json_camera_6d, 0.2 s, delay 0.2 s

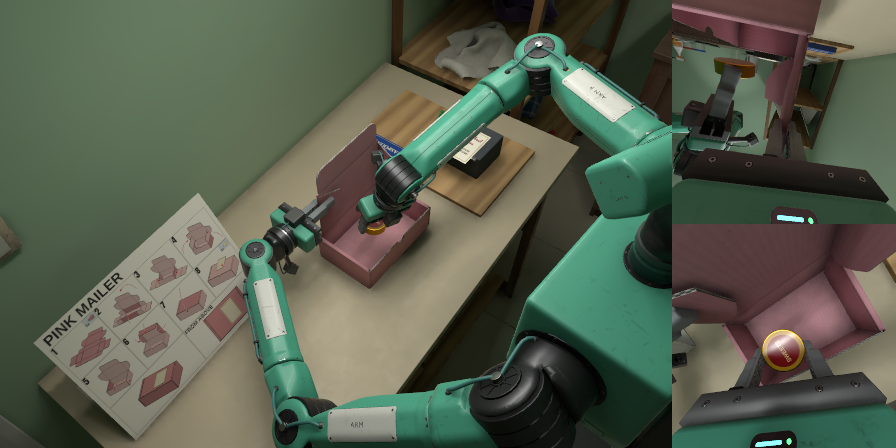R 88 -2 1413, -16 41 90, 88 -34 32, 56. L -21 -51 1385, 68 -61 41, -73 -51 45, 7. Base. Camera 1253, -6 -60 -80
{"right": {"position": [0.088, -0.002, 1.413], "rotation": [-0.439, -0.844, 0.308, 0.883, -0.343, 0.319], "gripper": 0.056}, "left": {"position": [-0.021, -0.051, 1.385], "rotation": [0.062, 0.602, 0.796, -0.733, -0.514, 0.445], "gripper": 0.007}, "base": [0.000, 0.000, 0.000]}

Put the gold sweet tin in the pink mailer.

{"right": {"position": [0.068, 0.007, 1.415], "rotation": [-0.439, -0.845, 0.305, 0.882, -0.341, 0.325], "gripper": 0.046}, "left": {"position": [-0.021, -0.050, 1.385], "rotation": [0.060, 0.604, 0.795, -0.733, -0.514, 0.445], "gripper": 0.000}, "base": [0.000, 0.000, 0.000]}
